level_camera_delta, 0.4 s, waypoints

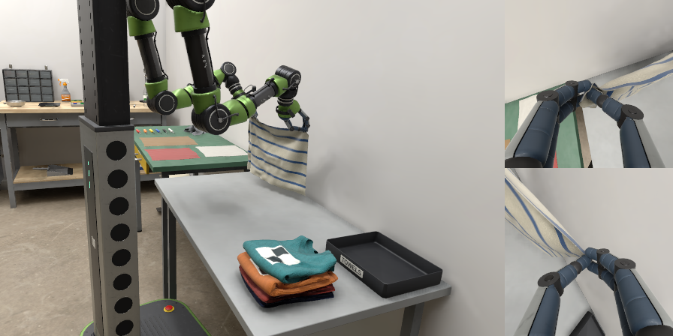R 217 245 1523, 62 67 42, 74 -68 -1, 0, tips 0 -6 146, 12 3 148, -12 3 147. L 18 244 1824, 56 74 38, 11 38 -92, 0, tips 0 5 143, 12 -5 145, -12 -6 145. Base. Camera 1372, 1 27 96, 100 -5 0

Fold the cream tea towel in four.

R500500500t500515493i500487494m500489495 L500501502t500493497i500507497m500506497 B500500500
